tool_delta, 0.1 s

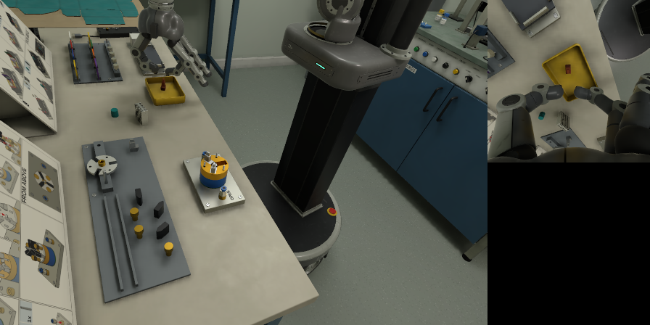R -162 439 822, 0 100 0, 99 0 -10, 17, tips 0 -21 158, 30 123 158, 0 19 160, -30 125 157. Base. Camera 1357, 11 66 74, 99 -16 0

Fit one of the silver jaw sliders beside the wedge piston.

R450503495499501522499t500500500i500501499m500499500r500500500 B500500500
